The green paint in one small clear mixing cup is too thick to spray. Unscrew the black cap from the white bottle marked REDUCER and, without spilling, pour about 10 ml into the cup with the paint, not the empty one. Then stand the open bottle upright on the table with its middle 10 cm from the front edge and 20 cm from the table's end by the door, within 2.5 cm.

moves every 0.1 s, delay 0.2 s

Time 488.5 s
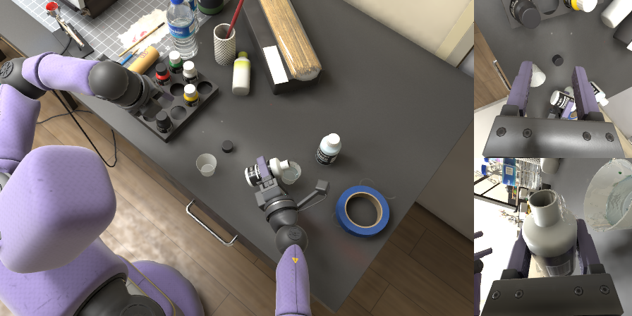C567 R514717340475519595547588494042e517692241 L460693361530591529574458554042e396672361

hold
hold
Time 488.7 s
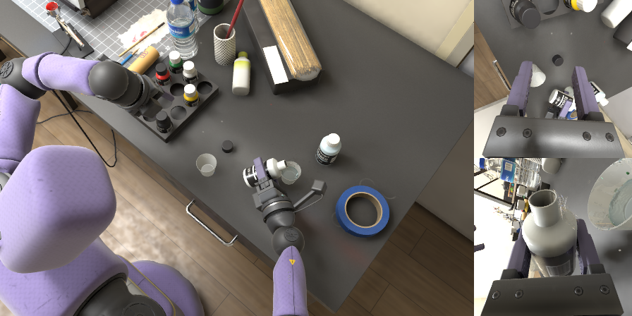C567 R513717340476518595553585498042e516694240 L460693361530591529574458554042e396672361

hold
hold
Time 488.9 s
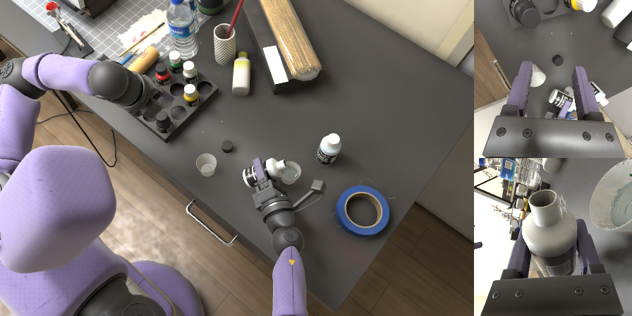C567 R513717340476518595554584498042e516694240 L460693361530591529574458554042e396672361

hold
R498499499500500498500
